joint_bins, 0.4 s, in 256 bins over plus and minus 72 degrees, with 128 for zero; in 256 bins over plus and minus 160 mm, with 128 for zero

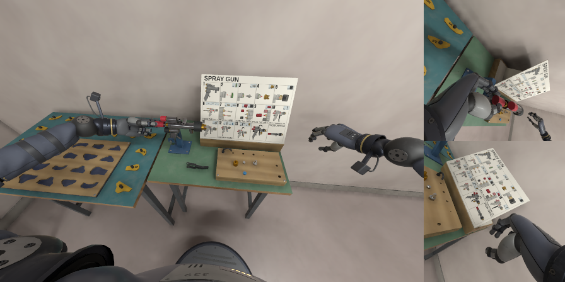R joints 52 85 -62 111 85 -24 -18, 546 -362 972, 41 1 -91, 72 61 33, 30, tips 15 24 125, 24 69 126, 6 69 125, -10 40 66, -22 39 59. L joints 36 78 -46 98 143 -41 48, 530 286 1020, 6 -100 0, -76 -5 65, 15, tips 15 -31 125, 24 -60 126, 6 -61 125, -10 -43 56, -22 -42 51. Torso joints 683. Base. Camera 129 10 1393, 67 8 -74, 12 -99 0

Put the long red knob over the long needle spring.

128 128 128 128 128 128 128 80 128 128 128 128 128 128 128 128 128 128 128 128 128 128 128 129 127 127 130 125 130 131 1 128 128 128 128 128 128 128 128 128 128 128 128 128 128 128 128 128 128 128
